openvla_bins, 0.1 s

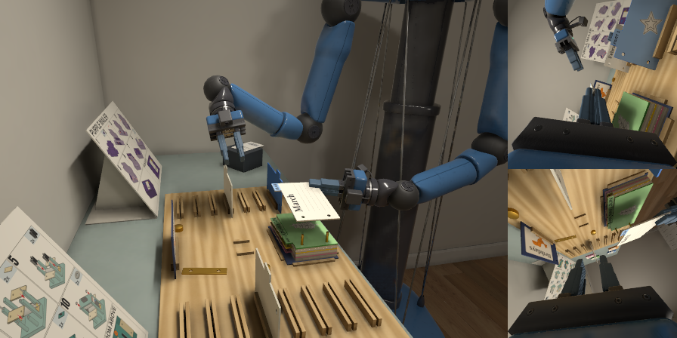R -50 -30 870, 24 86 -44, 97 -21 12, 28. L 152 42 884, -99 -11 6, -7 89 46, 2. Base. Camera 489, 1 -93 -36

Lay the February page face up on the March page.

126 130 136 129 122 137 77 128 135 131 129 128 127 1 128 128 128
